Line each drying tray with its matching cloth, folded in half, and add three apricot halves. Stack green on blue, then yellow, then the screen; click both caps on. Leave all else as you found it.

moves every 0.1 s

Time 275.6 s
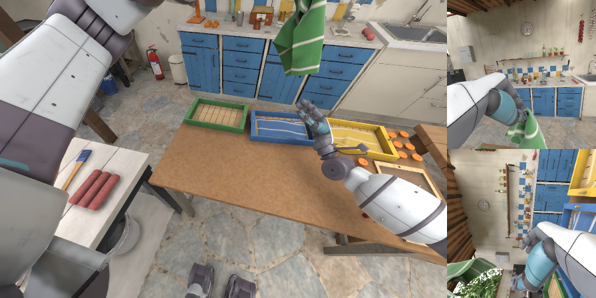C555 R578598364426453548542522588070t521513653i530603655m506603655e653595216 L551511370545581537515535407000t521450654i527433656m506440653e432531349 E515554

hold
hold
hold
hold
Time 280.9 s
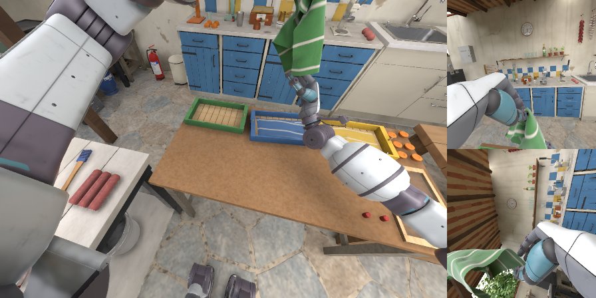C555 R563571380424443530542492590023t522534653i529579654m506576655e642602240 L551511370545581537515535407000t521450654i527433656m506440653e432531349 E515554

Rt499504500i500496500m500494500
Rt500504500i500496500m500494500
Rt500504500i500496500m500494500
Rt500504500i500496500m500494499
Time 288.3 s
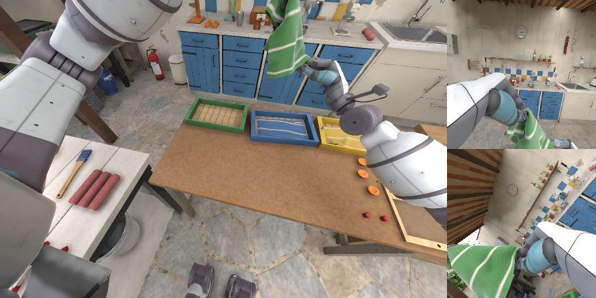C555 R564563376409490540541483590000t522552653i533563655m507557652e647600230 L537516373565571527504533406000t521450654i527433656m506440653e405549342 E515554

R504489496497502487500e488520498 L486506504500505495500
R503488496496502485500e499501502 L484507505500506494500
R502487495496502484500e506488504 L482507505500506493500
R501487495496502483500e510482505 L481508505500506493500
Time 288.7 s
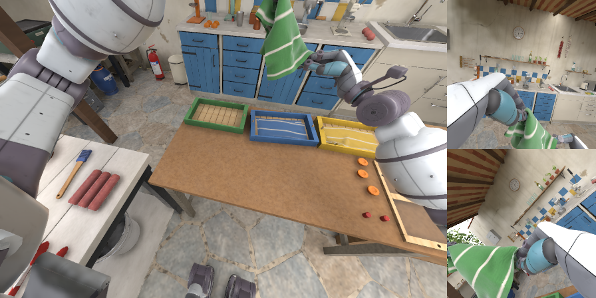C555 R565559374410510542540480590000t522553653i533564655m507558652e645603229 L531519375572566522499533406000t521450654i527433656m506440653e394556337 E515554

R501487495496502483500m500494497 L482508505500506493500
R501487495496502483500 L482508506500506494500
R501487495495502483500t503527488 L482508506500506494500
R500487495495502483500 L483508505500506493500
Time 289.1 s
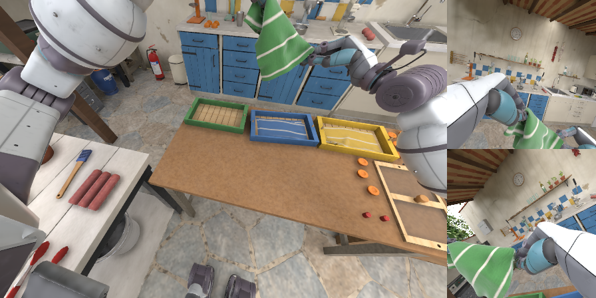C555 R566555372416533543537476590000t522553653i533564655m506558653e649594232 L524521377579559516494533406000t521450654i527433656m506440653e383562329 E515554

R499487496496503483500 L485510504500506493500
R498487497497503483500 L487512504499506494500
R496486497497504483500 L491514503499505495500
R495487498497505483500 L494516503498504496500
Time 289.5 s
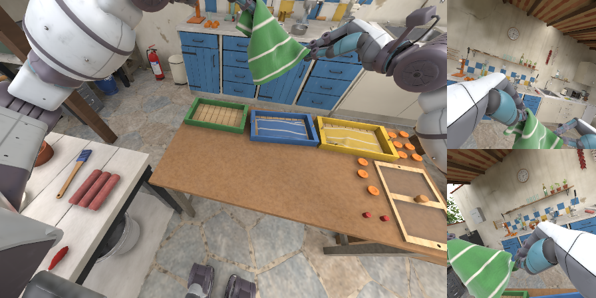C555 R566551371428553545535472589000t522553653i533564655m506558653e652586238 L519526378584553509489533406000t521450654i527433656m506440653e374567322 E515554

R493486498497505484500 L496518501498504497500
R492487499498505484500 L496517501498504497500e489505489
R492486498498505483500 L496518501498504496500e489505488
R491487498498506483500 L496518502498503496500
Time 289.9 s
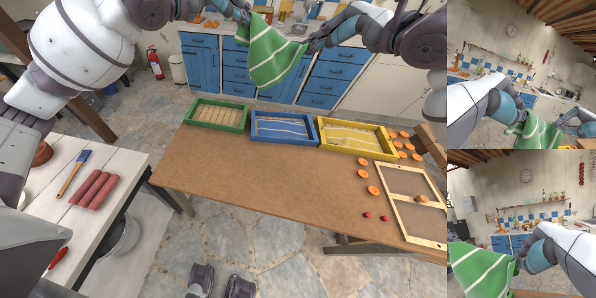C555 R564547370446569548535467588000t522553653i533564655m506558653e651579247 L517532379587549503486531406000t521450654i527433656m506440653e370570318 E515554

R492486499498506483500 L496518502498503496500
R492488499498505483500 L496518502498504497500
R492487499497505483500e494474528 L497518501498504497500
R492487499497506484500e492472529 L497518501498504497500
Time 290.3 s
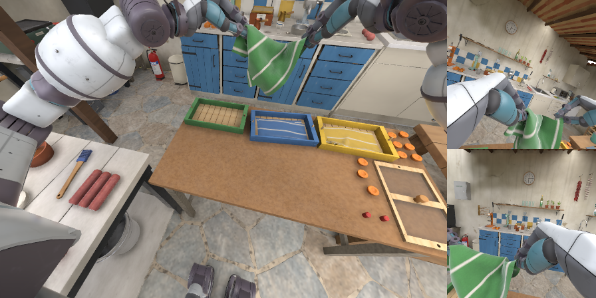C555 R562542369467581549534462586000t521554653i533564655m506558653e649570258 L516540379589545498482530406000t521450654i527433656m506440653e367572314 E515554

R491487499498506484500 L497518500498503496500
R491488499498506483500 L496517501498503496500
R491488499498505483500 L496518501498504497500
R492488499498505483500e489465524 L496518502498504497500
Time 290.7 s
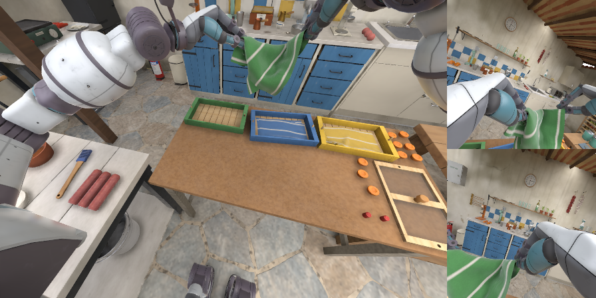C555 R560537369489587548531457585000t521554652i533564655m506558653e644559270 L515546379591541492479528406000t521450654i527433656m506440653e364574310 E515554

R492488499498506484500e490463522 L497519502498503496500
R492488499498506483500 L497518501498503496500
R491489499497506484500 L497518501498504497500
R492490500497506484500 L496517501498504497500
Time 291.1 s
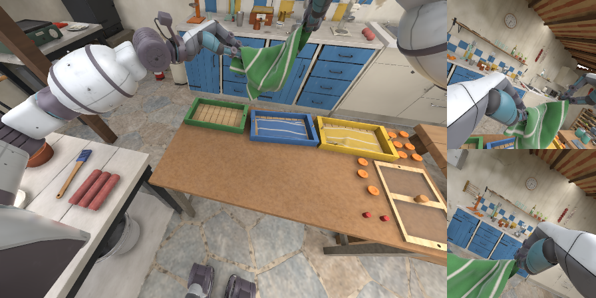C555 R558532369513588546528452584000t521554652i533564655m506559653e639546279 L514553379592536486476526407000t521450654i527433656m506440653e362576308 E515554

R493491500498505486500 L497515501499503497500
R495493500499504489500 L498512501499502498500e497499497
R497495499499502493500 L499507500
R499497499499501496500 L500503500
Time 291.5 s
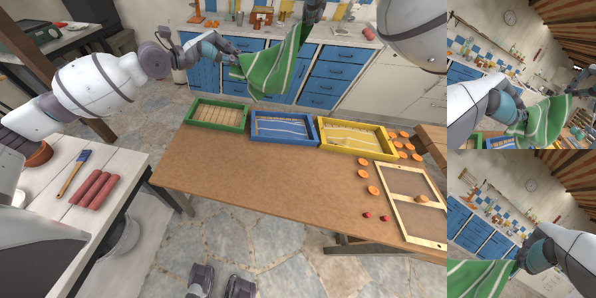C555 R556529368529586543525450583000t521554652i533564655m506559653e634539285 L513558380593533483474526407000t521450654i527433656m506440653e361575306 E515554

hold
hold
hold
hold
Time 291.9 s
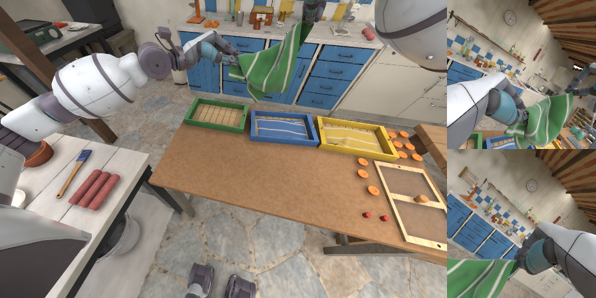C555 R556529368530585542524450583000t521554652i533564655m506559653e634539285 L513559380593533483474526407000t521450654i527433656m506440653e361576306 E515554

hold
hold
hold
hold
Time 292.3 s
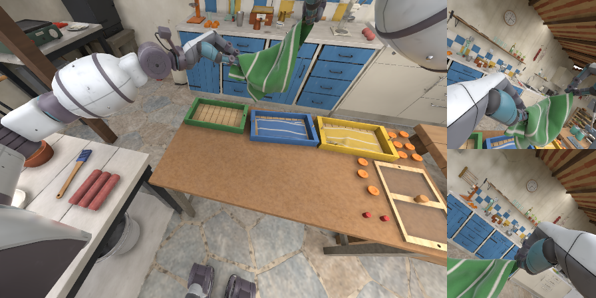C555 R556529368530585542524450583000t521554652i533564655m506559653e634539285 L513559380593533483474526407000t521450654i527433656m506440653e361576306 E515554

hold
Lt503472488i502521491m501504497
Lt501492496i502502499m500489501
Lt500522501i503482501m500471503
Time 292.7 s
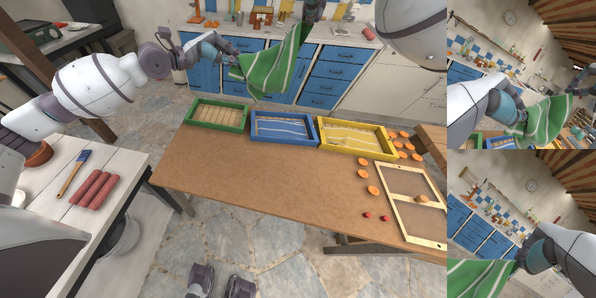C555 R556529368530585542524450583000t521554652i533564655m506559653e634539285 L513559380593533483474526407000t521450653i527432656m506434654e361576306 E515554

Lt501529501i503471500m500467503
Lt501531501i502473499m500479500
Lt500519499i501482498m500486498
Lm500492499
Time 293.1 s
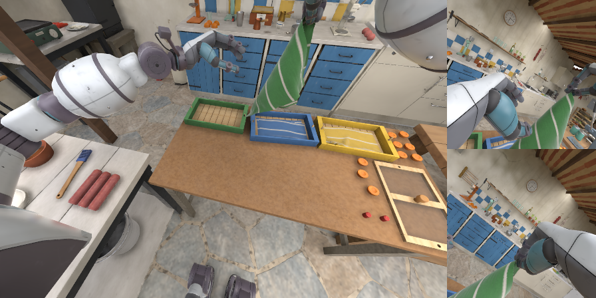C555 R556529368530585542524450583000t521554652i533564655m506559653e634539285 L513559380593533483474526407060t522483654i530401655m506403654e361576306 E515554

Lt499503499i500497500
hold
hold
hold
